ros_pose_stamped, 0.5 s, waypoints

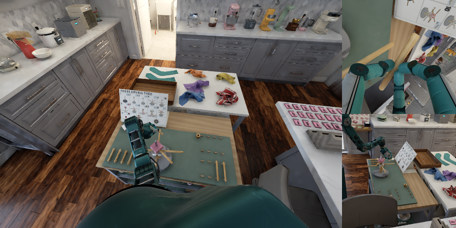R 538 -230 213, 16 -76 -63, 19 -60 78, 6, tips 0 -18 152, 7 4 148, -7 4 148. Base. Head -35 50. Camera 94 -44 935, 52 -37 -77, -57 -82 0
pose: {position: {x: 0.5376, y: -0.2300, z: 0.2129}, orientation: {x: 0.894, y: 0.121, z: 0.032, w: 0.430}}
gripper: {position: 0.0064}
thumb: {thumb_x: 0.0000, thumb_y: -0.0177, thumb_z: 0.1516}
index: {index_x: 0.0071, index_y: 0.0041, index_z: 0.1484}
middle: {middle_x: -0.0074, middle_y: 0.0043, middle_z: 0.1481}
base: {forward: 0.0000, left: 0.0000, turn_left: 0.000}
head: {pan: -0.612, tilt: 0.875}

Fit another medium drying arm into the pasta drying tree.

pose: {position: {x: 0.5261, y: -0.1515, z: 0.2144}, orientation: {x: 0.865, y: 0.080, z: 0.042, w: 0.493}}
gripper: {position: 0.0000}
thumb: {thumb_x: 0.0000, thumb_y: -0.0032, thumb_z: 0.1450}
index: {index_x: -0.0036, index_y: -0.0025, index_z: 0.1410}
middle: {middle_x: 0.0022, middle_y: -0.0015, middle_z: 0.1417}
base: {forward: 0.0000, left: 0.0000, turn_left: -0.001}
